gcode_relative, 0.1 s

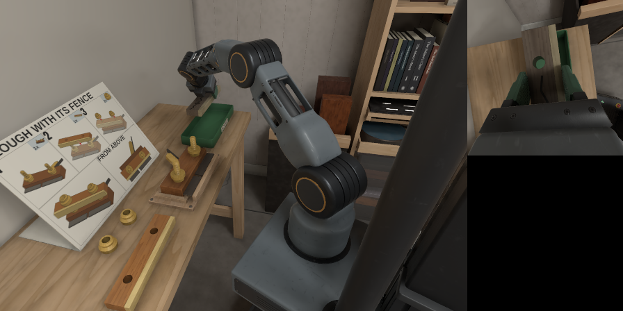R 645 -313 149, 22 -62 -76, -94 -35 1, 56. Base. Camera -30 461 580, 47 -66 -59, -82 -57 -2

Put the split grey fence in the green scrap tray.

G91 G1 X1.7 Y-3.2 Z-17.5 A0.0 B0.0 C0.0 S39.7
